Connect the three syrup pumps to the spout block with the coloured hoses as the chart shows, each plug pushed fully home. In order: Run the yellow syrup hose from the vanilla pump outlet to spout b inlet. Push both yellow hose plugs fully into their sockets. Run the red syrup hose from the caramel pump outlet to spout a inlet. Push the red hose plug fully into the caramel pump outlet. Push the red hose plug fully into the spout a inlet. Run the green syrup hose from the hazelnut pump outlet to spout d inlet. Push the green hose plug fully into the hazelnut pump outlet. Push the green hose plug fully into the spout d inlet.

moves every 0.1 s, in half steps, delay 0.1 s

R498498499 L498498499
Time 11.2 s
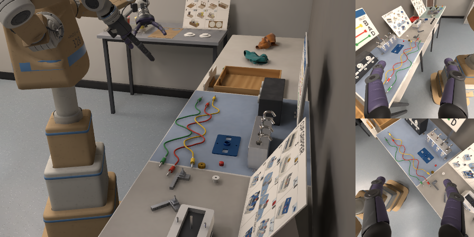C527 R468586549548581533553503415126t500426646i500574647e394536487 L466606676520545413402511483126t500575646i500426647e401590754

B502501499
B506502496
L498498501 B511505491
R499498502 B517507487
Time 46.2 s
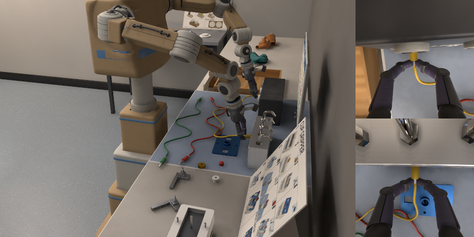C527 R564683572531595506469516406005t500489645i500510646e504582545 L595683671531594488467499406006t500511645i500489645e554581718

Rt500492501i500509501 Lt500508502i500492502
Rt500497501i500504501 Lt500503501i500496501
Lt500499500i500499500
R491492501t500497500i500504500 L491492501t500503500i500496500
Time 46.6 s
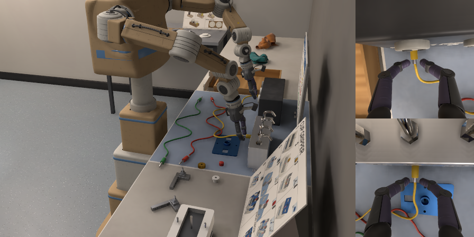C527 R564683572531595506469516406021t500481646i500519647e504582545 L595683671531594488467499406021t500520646i500482647e554581718

R476482503i500503500 L480484504500498500500
R464474501500510500500 L471478506500490500500
R459472498499522502500 L467474506500476500500
R460474494497530503500 L467474505500466500500
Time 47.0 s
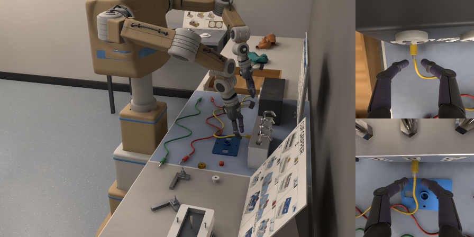C527 R559679572531595504464516408027t500478646i500521647e502578541 L591680672531594490472499404027t500522646i500478647e554579721

R461474490497534503500 L467476505502462501500
R460476488497534503500 L467478505502462501500
R460478486497532503500 L466478502502462501500
R461480484497534503500 L464478501502460501500
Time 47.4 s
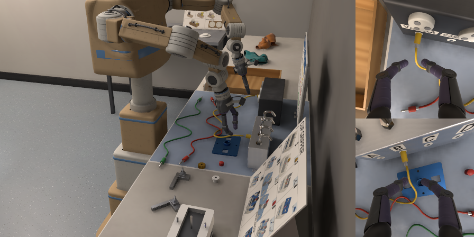C527 R550674570529596495442514419027t500478646i500521647e501576538 L584675673533595499500499400028t500523646i500478647e554578718

R461482484497534503500 L464480501500460500500
R459486483496534505500 L464482501500462500500
R460486481496534505500 L462484501502462501500e504486461
R460488481499534504500 L462486501502462501500e503472451
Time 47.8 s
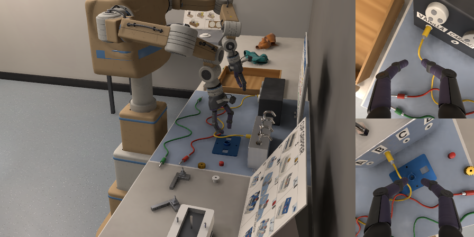C527 R543671566525596487426511434027t500478646i500521647e501575537 L577672674532595507526498403028t500523646i500478647e555578714

R460490481499534504500 L463488503502462501500e501466450
R458492479496534505500e501498502 L461490503502460501500e498472451
R460494479496532505500e503492503 L461492503502462501500e498482458
R460496481497532503500e503488503 L461494503502462501500e496486459
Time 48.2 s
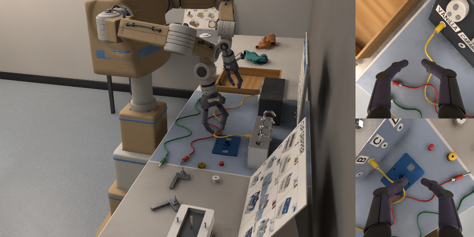C527 R533669561518596480410508458027t500478646i500521647e500573536 L568669674528594517555499417028t500523646i500478647e555570702

R460496481497534503500e505484506 L461496503500462500500e495490463
R460498481497534503500e506482508 L461498503500462500500e494488467
R460500481497534503500e504488507 L461502503499460502500e494494471
R460504481496532505500 L461504503499462502500
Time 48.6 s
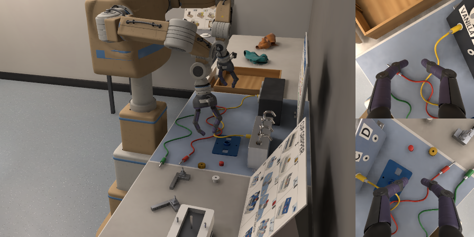C527 R526669557511596475402506479027t500478646i500521647e500570537 L561669675523594524574499433028t500523646i500478647e554568696

R462504480497532503500 L463506503502462501500e496504478
R460508481497534503500 L463510503502462501500e495504475
R460510481499534504500 L466512502500462500500
R462512482499532504500e499502496 L468514503500464500500
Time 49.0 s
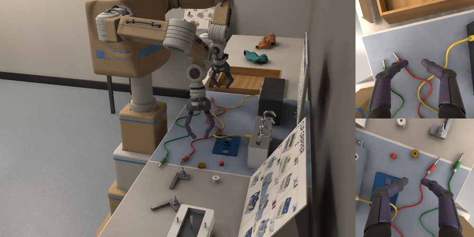C527 R516671552501596471400503508027t500478646i500521647e499572535 L552672676513594530592499461028t500523646i500478647e553570691

R463514484497532503500e503498503 L467516505500464500500
R465518485497534503500e500512500 L469520505500462500500
R469522486497534503500 L474522504500462500500
R471524487499532504500 L476524503499464502500
